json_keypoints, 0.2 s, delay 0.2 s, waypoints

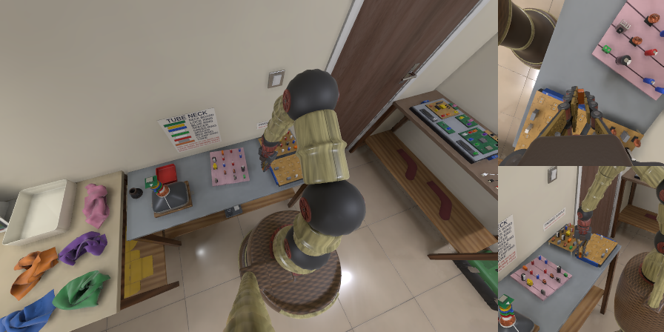R 491 -25 109, 0 2 -100, 83 55 1, 12. Camera 41 177 998, 47 -11 -88, -22 -97 0
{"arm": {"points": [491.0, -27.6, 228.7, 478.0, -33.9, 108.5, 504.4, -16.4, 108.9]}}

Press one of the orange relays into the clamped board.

{"arm": {"points": [469.4, -129.6, 228.0, 459.8, -131.8, 108.0, 479.0, -126.2, 108.0]}}
